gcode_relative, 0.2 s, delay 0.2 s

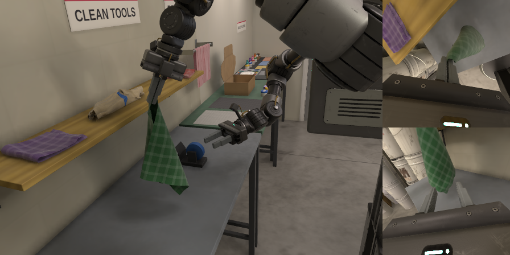R 445 -100 196, 59 79 -14, 80 -60 0, 44. L 534 113 418, 35 26 -90, -68 -59 -44, 2. Base. Camera 128 759 637, 38 -84 -38, -92 -38 -8

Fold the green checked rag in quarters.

T2 G91 G1 X0.0 Y0.0 Z0.0 A0.0 B0.0 C0.0 S0.0
